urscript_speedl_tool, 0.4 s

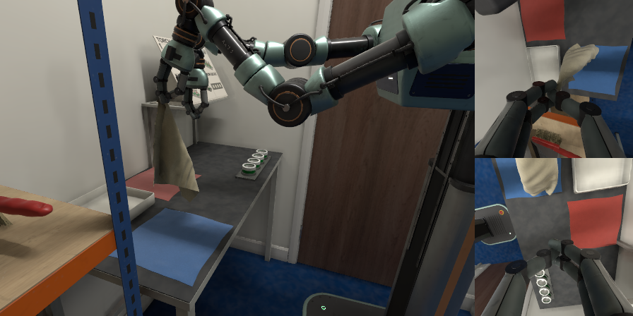R -134 160 853, -2 100 0, -90 -1 43, 0, tips 0 1 143, 12 0 145, -12 -3 144. L -188 89 695, -37 92 9, 82 37 -43, 0, tips 0 -2 143, 12 -4 147, -12 4 144. Base. Camera 1216, 1 34 94, 100 -3 0

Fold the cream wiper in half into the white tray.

speedl(in_tool([0.000, 0.000, 0.000, 0.00, 0.00, 0.00]), a=5) # right
rq_move(255) # right
set_thumb([0.000, -0.015, 0.006]) # right
set_index([0.000, 0.012, 0.004]) # right
set_middle([0.000, 0.010, 0.004]) # right
speedl(in_tool([0.000, 0.000, 0.000, 0.00, 0.00, 0.00]), a=5) # left
rq_move(255) # left
set_thumb([0.000, 0.000, 0.000]) # left
set_index([0.000, 0.000, 0.000]) # left
set_middle([0.000, 0.000, 0.000]) # left
set_base([0.000, 0.000, 0.000])
